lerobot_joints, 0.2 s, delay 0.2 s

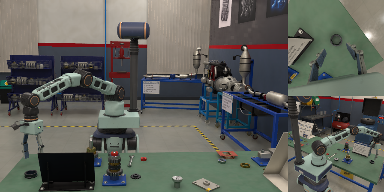R joints 31 64 -12 44 11 73 -9, 581 -393 98, -2 1 -100, -51 -86 0, 82. Torso joints 391. Base. Camera 2015 1 628, -98 10 -16, 10 100 2
{"j1.pos": 30.9, "j2.pos": 64.1, "j3.pos": -12.2, "j4.pos": 44.5, "j5.pos": 11.1, "j6.pos": 73.2, "j7.pos": -8.8, "grip.pos": 60, "t1.pos": 391.0, "forward.pos": 0.0, "left.pos": 0.0, "turn_left.pos": 0.0}

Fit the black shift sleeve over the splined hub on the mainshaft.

{"j1.pos": 31.9, "j2.pos": 70.3, "j3.pos": -11.8, "j4.pos": 39.7, "j5.pos": 11.4, "j6.pos": 71.0, "j7.pos": -8.9, "grip.pos": 60, "t1.pos": 391.1, "forward.pos": -0.2, "left.pos": 0.0, "turn_left.pos": 0.0}
